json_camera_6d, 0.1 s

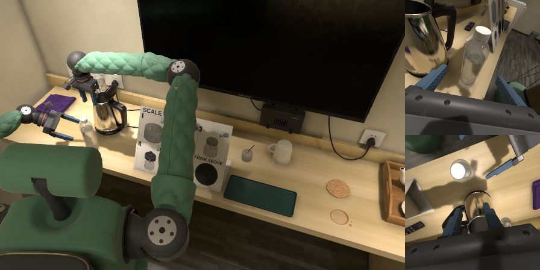R -515 -156 1521, -1 71 71, -92 -29 28, 46. L -595 -25 1540, 88 32 34, 2 70 -71, 107. Base. Camera 1205, 0 -71 -70
{"right": {"position": [-0.515, -0.156, 1.521], "rotation": [-0.398, 0.647, -0.650, -0.917, -0.285, 0.277], "gripper": 0.046}, "left": {"position": [-0.595, -0.025, 1.540], "rotation": [0.469, -0.633, -0.615, 0.017, 0.703, -0.711], "gripper": 0.107}, "base": [0.000, 0.000, 0.000]}

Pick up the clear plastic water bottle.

{"right": {"position": [-0.522, -0.139, 1.500], "rotation": [-0.748, 0.468, -0.470, -0.664, -0.529, 0.529], "gripper": 0.046}, "left": {"position": [-0.595, -0.025, 1.541], "rotation": [0.469, -0.634, -0.615, 0.017, 0.703, -0.711], "gripper": 0.107}, "base": [0.000, 0.000, 0.000]}
